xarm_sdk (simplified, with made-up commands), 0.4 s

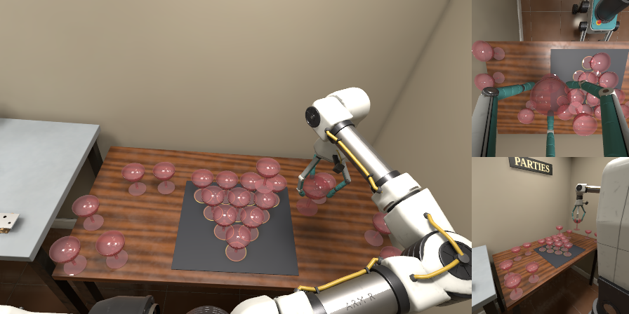R 505 -493 1052, 0 0 -100, 50 86 0, 75, tips 0 -43 199, 38 22 199, -38 22 199. Base. Camera -76 -215 1733, 71 -4 -70, 1 -100 7
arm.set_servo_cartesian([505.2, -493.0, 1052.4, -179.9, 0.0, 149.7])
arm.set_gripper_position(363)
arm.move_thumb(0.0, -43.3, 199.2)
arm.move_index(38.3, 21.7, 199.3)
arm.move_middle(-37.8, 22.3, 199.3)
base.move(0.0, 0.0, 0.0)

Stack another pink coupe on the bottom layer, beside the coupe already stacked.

arm.set_servo_cartesian([569.3, -403.2, 1091.0, -180.0, 0.0, 149.7])
arm.set_gripper_position(291)
arm.move_thumb(0.0, -39.0, 198.4)
arm.move_index(32.8, 18.2, 198.6)
arm.move_middle(-32.7, 19.3, 198.6)
base.move(0.0, 0.1, 0.0)
